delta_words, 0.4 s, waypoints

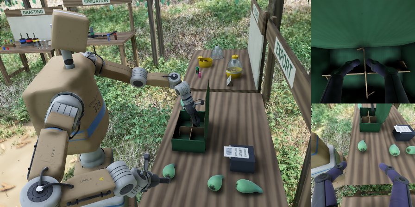R -70 727 706, 21 67 71, 96 0 -29, 80, tips 0 -49 146, 0 48 147. L 170 833 1210, 34 94 -8, -25 0 -97, 14, tips 0 16 146, 0 -15 147. Base. Camera 921, -5 49 87, 100 9 0

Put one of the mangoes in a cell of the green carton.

R right 52 down 52 away 125 tipnear 6 ccw 23 tipleft 1 open 1t500500500i500500500 L left 109 up 46 away 77 tipnear 6 cw 19 tipright 12i500499500 B500500500
